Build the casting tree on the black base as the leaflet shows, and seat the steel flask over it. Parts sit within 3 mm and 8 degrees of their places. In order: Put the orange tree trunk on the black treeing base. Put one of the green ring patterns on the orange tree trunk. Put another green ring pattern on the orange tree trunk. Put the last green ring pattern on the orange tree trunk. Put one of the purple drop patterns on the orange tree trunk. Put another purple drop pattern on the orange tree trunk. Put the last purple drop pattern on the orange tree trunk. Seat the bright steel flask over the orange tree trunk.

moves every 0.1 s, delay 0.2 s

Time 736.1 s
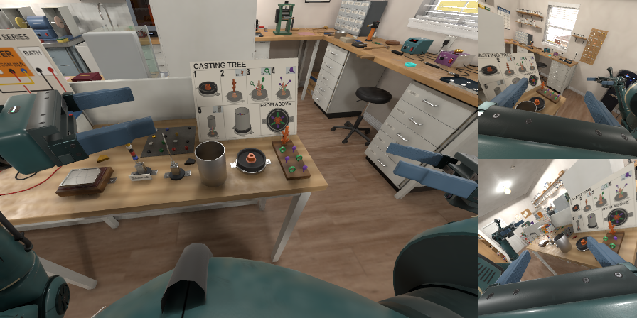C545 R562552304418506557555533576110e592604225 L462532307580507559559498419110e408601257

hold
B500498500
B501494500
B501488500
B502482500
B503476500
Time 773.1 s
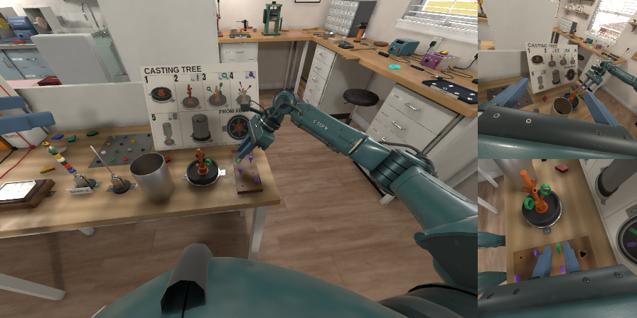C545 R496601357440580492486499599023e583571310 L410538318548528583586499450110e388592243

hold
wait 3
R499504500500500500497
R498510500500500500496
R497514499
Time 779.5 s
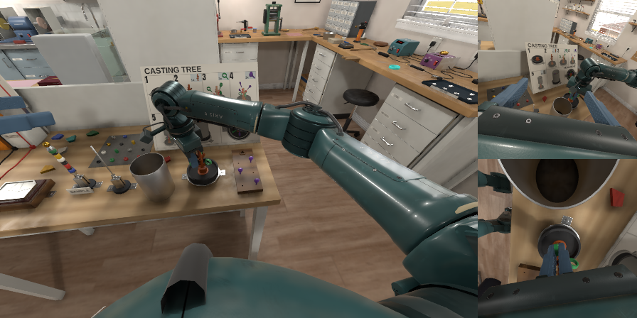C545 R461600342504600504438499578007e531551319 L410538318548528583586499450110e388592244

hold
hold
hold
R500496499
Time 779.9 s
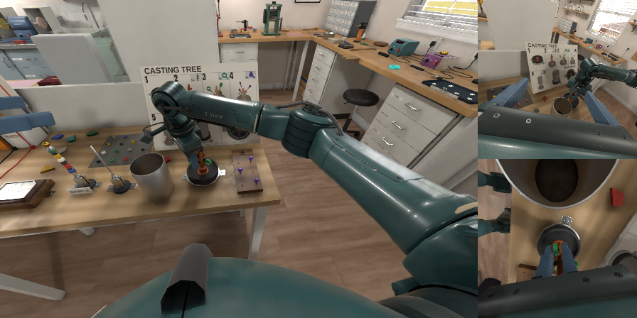C545 R461600343504600504438500578017e531551319 L410538318548528583586499450110e388592243

R500489499
R500480500499501501500
R501473499497503503500
R506468499496506507503
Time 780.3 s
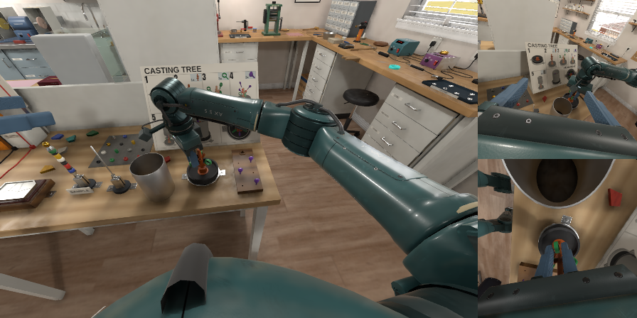C545 R461597342504600504438500578017e531551319 L410538318548528583586499450110e388592243

R514467499494509510500
R525472500493511512503
R534485500492512514500
R542498501491514516500
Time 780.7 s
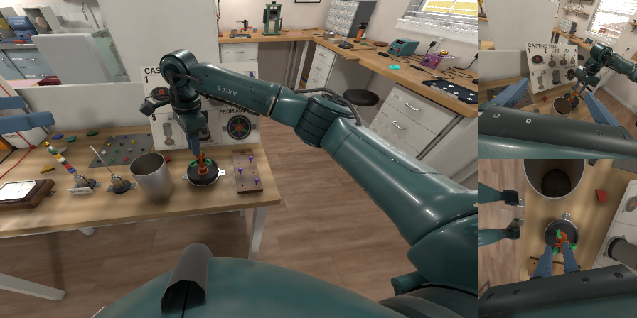C545 R465584342493600497446499584020e537547321 L410538318548528583586499450110e388592243

R546510502491515518500
R545520503493515519504
R542526503494515518500
R536528503495513516500
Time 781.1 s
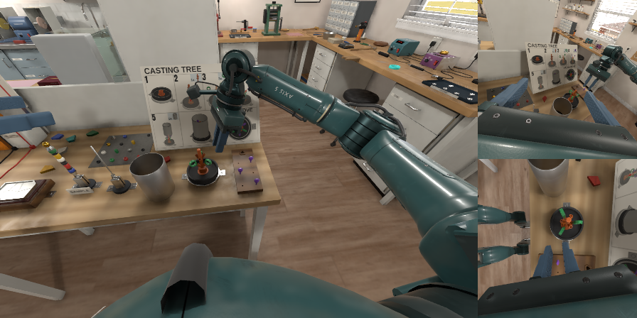C545 R483584343467594489465499594024e563555321 L410538318549528583586499450110e388592243

R529529503497510513500
R518526502499507508500
R507523500499504504500
R500515500
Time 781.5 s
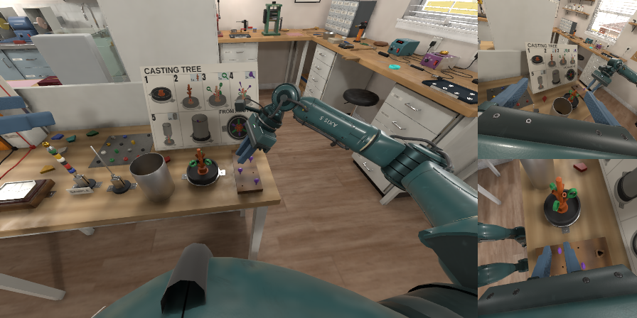C545 R496594344447584491481499598024e586567310 L410538318549528583586499450110e388592243

R499508500
R500502500500500500500
hold
hold
